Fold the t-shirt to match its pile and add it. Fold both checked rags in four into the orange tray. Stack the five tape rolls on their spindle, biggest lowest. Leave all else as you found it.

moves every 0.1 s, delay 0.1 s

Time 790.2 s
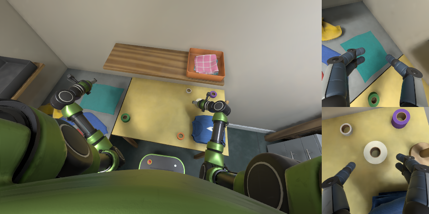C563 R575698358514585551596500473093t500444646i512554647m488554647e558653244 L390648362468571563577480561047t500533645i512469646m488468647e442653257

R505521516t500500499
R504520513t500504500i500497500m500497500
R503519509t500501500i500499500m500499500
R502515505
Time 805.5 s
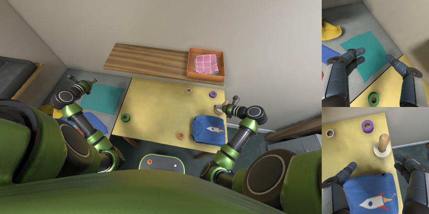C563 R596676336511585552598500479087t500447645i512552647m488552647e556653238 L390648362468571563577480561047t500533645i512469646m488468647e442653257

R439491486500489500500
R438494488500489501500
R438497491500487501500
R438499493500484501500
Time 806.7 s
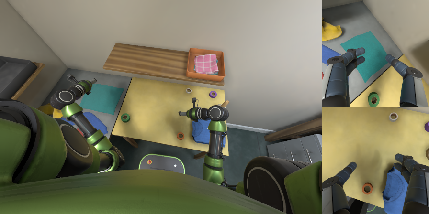C563 R535674332488585551597500523087t500447645i512552647m488552647e555652225 L390648362468571563577480561047t500533645i512469646m488468647e442653257

R437502500500487501500
R437502500500487501500
R437503499500486501500
R437503499500486501500
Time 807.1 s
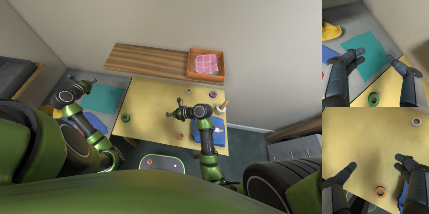C563 R515675332481585549593500537087t500447645i512552647m488552647e557653230 L390648362468571563577480561047t500533645i512469646m488468647e442653257

R437504498500486501500
R438505498501486501500
R438507497500486501500
R438509496500486501500
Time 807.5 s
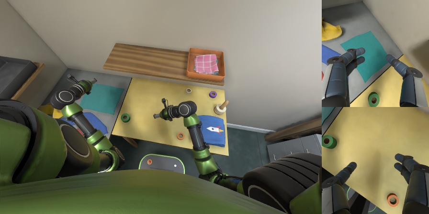C563 R497677331475585546587500549087t500447645i512552647m488552647e556653238 L390648362468571563577480561047t500533645i512469646m488468647e442653257

R438511496500486501500
R438512496500486501500
R439513496500486501500
R439514495500486501500
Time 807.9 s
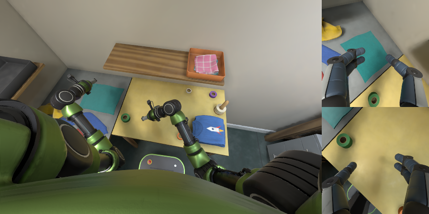C563 R477681330468585542579500561087t500447645i512552647m488552647e550652246 L390648362468571563577480561047t500533645i512469646m488468647e442653257

R440515495500486500500
R441516494500486500500
R446515494500487501500
R453514494500489501500
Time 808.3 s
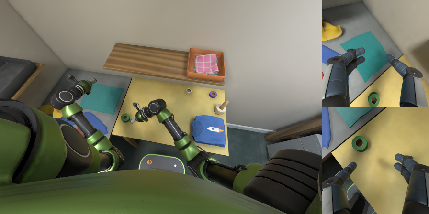C563 R457686329462585536569500573087t500447645i512552647m488552647e542650255 L390648362468571563577480561047t500533645i512469646m488468647e442653257

R464510495500491501500
R474507496
R485504497500496500500
hold
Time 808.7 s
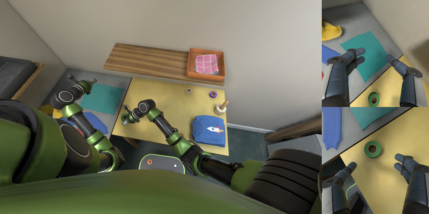C563 R445689327458585532562500579087t500447645i512552647m488552647e537648259 L390648362468571563577480561047t500533645i512469646m488468647e442653257

R499500499
hold
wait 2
R499501500
R497504502
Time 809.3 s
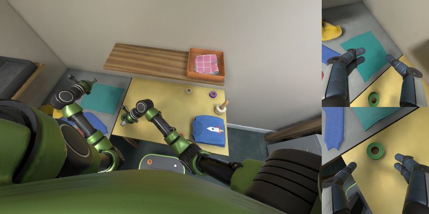C563 R444690327458585532560500580087t500447645i512552647m488552647e536648260 L390648362468571563577480561047t500533645i512469646m488468647e442653257

R494508503
R492511505i500499500m500499500
R489515507501500501500
R487518508t500501500i500501500m500500499
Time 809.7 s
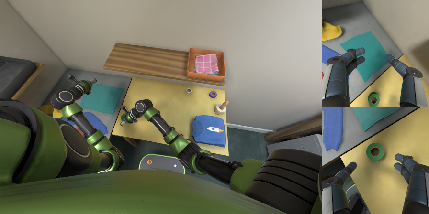C563 R442692329458585532560500580087t500447645i512552647m488552647e534647262 L390648362468571563577480561047t500533645i512469646m488468647e442653257

R486521508i500499500m500499500
R486522508i500501500m500501500
R488523507500501500500t500505500i500497500m500497500
R489524506t500502500m500498500
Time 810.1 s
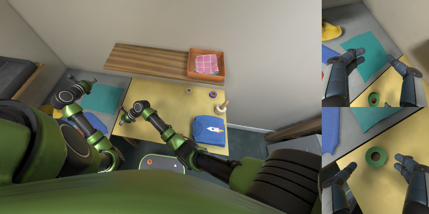C563 R438700332457585532560500580086t500448645i512552647m488552647e530645265 L390648362468571563577480561047t500533645i512469646m488468647e442653257

R491523505t500505500m500496500
R493520504t500500501m500499500
R496516502t500499500m500499500
R498511501t500499500
